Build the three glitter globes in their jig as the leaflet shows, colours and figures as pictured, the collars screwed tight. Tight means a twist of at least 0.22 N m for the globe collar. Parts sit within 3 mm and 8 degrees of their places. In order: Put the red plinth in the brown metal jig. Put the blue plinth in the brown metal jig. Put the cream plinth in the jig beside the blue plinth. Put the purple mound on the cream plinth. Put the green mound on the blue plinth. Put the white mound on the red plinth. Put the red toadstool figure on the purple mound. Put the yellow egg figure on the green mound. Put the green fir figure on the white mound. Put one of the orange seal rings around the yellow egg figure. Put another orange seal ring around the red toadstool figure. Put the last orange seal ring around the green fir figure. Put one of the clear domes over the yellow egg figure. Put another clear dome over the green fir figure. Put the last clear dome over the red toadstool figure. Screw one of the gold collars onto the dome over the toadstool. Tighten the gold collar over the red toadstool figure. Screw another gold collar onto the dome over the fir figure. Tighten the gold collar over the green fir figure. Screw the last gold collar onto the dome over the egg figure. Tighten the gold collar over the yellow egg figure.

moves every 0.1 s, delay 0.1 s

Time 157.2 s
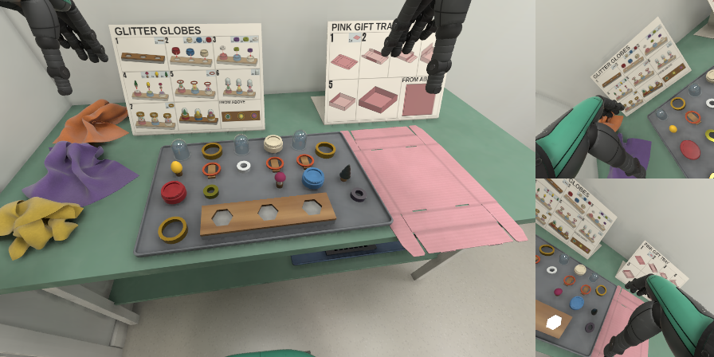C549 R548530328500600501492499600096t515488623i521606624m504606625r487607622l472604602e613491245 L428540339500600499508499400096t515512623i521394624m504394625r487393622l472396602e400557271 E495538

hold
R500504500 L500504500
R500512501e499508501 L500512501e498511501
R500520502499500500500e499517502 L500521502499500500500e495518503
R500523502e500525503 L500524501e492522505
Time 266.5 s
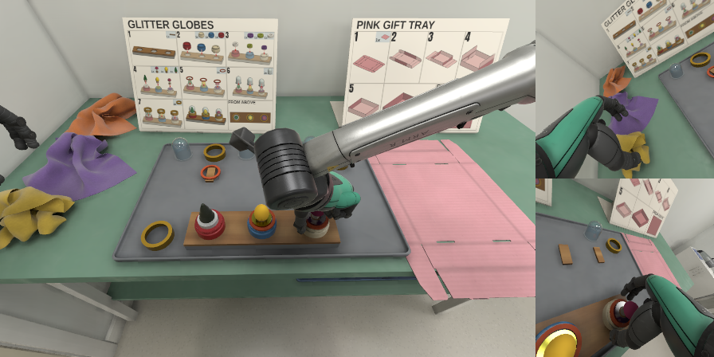C548 R522588306502600498576500565061t515509624i524585625m506585626r490540564l479539557e578504284 L400560313500600500518500402066t515493624i524413625m506413626r490459565l479461559e372541215 E500535

R509470502500488500500l500500502 L524510512500508500500
R518460504500478501500 L534514517500517500500
R530456507501469501500 L543517520500526500500
R542457510501463501500 L549520524500532500500
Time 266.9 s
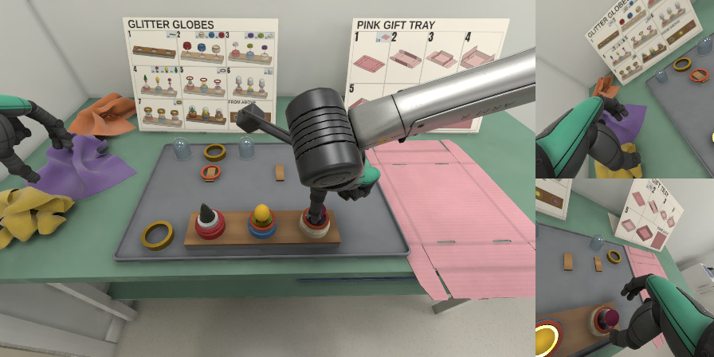C548 R527575307501600499560500580061t515509624i524585625m506585626r490540566l479539559e588500278 L410565318500600499502499400066t515493624i524413625m506413626r490459565l479461559e372537220 E500535

R551463511501460501500 L551521525501534500500
R555471512500459501500 L550521525501534499500
R556480513500462501500 L549521524501534499500
R555489514500469501500 L550522525501535499500e515480549
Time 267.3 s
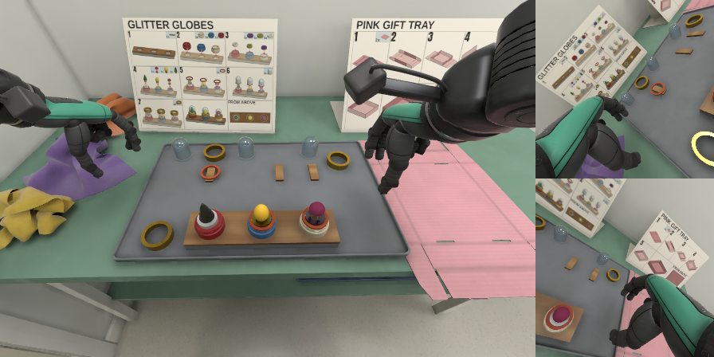C548 R547562312500600500509500600061t515509624i524585625m506585626r490540566l479539559e618511251 L430574328499600499456499410066t515493624i524413625m506413626r490459565l479461559e373529234 E500535

R548498512500478501500 L551523526501535499500e521482555
R533508508500488500500 L552523527501534499500
R518514504500495500500 L550525526501530499500
R507508502 L545526524501522499500
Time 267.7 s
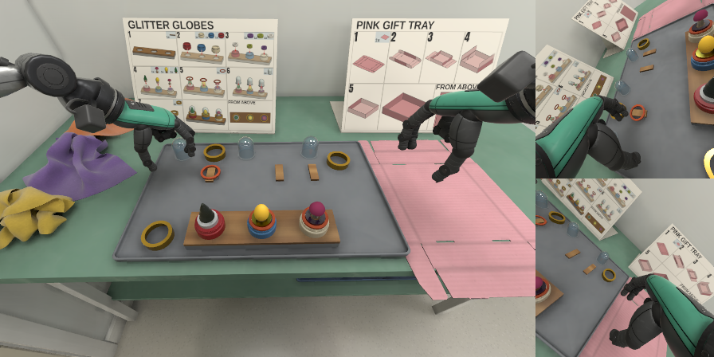C548 R564562316498600500482500598061t515509624i524585625m506585626r490540566l479539559e628528233 L451583339499600499420499440066t515493624i524413625m506413626r490459565l479461559e381522255 E500535

L535527518501514499500
L523523511501507500500
L512517505
L504509502
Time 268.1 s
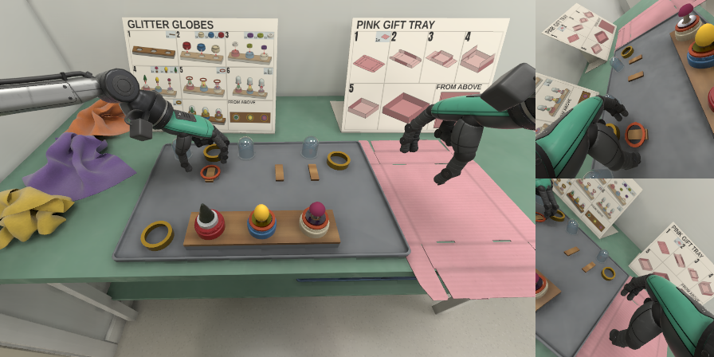C548 R565563316498600500481500598061t515509624i524585625m506585626r490540566l479539559e628529231 L464593345499600499411499455066t515493624i524413625m506413626r490459565l479461559e392526270 E500535

hold
hold
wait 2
L500505500500501499500e501500501
L500511500
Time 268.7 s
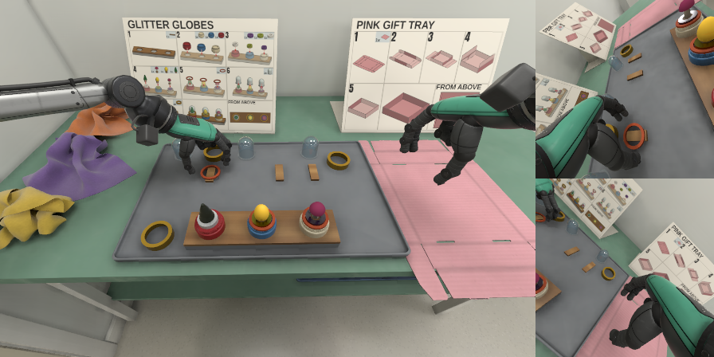C548 R565563316498600500482500598061t515509624i524585625m506585626r490540566l479539559e628529231 L464595345499600500411499455066t515493624i524413625m506413626r490459565l479461559e393527271 E500535

L500514500
L500512500
hold
L500502500
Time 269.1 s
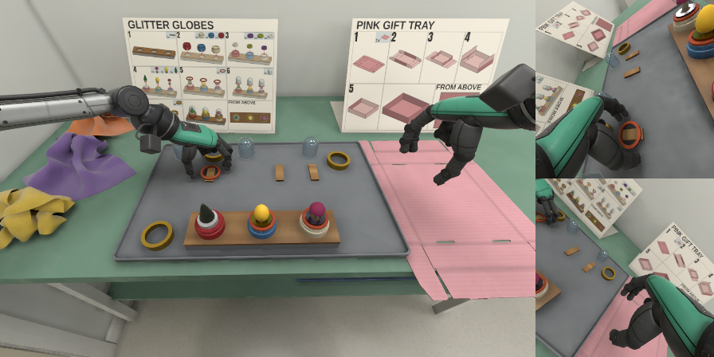C548 R565563316498600500482500598061t515509624i524585625m506585626r490540566l479539559e628529231 L464600345500600500410500456066t515493624i524413625m506413626r490459565l479461559e393528272 E500535

hold
hold
Lt500494500i500505500m500506500
Lt500488500i500511500m500511500
Lt500488500i500512500m500512500
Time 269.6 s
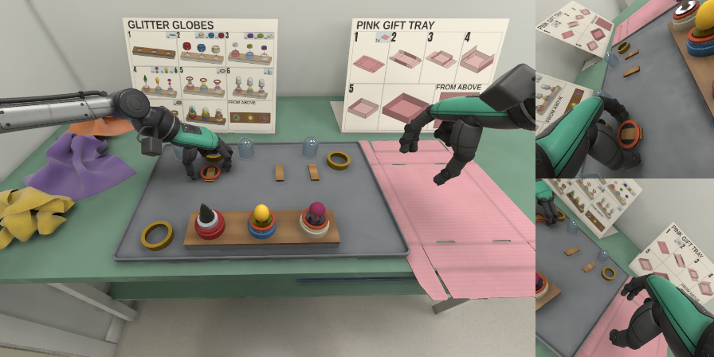C548 R565563316498600500482500598061t515509624i524585625m506585626r490540566l479539559e628529231 L464600346500600500410500456060t515491624i524415625m506416626r490459565l479461559e393529272 E500535

Lt500499500i500501500m500501500
Lt501495499i500502499m500503499r500500499l500500499
Lt501491498i499503499m500504498r500500497l500500497
L500495500t501488498i499506499m500507498l501500497
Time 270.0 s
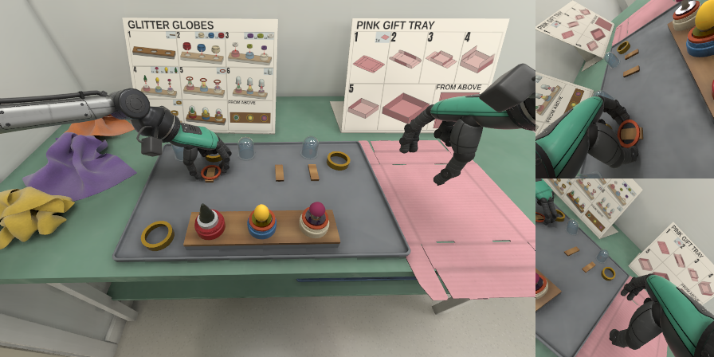C548 R565563316498600500482500598061t515509624i524585625m506585626r490540566l479539559e628529231 L464600346500600500410500456045t515483624i524422625m506423625r490459565l479461559e393529272 E500535

L500487500t500490499i499506500m500506499r500500497
L500477500r500500497l501499498
L500470499t500490499l500500498
L500470499r500500497l500500498e499487497
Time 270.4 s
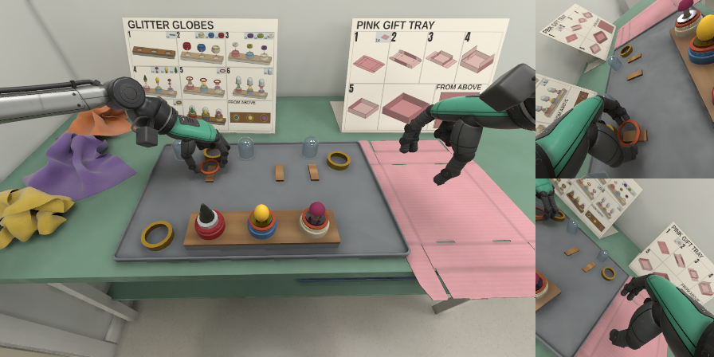C548 R565563316498600500482500598061t515509624i524585625m506585626r490540566l479539559e628529231 L464594346500600500410500456042t515481624i523424625m506425625r490459561l479460555e393527272 E500535

L500475500i500505499l500500498
L500484500r500499497l500499498
hold
L500497500
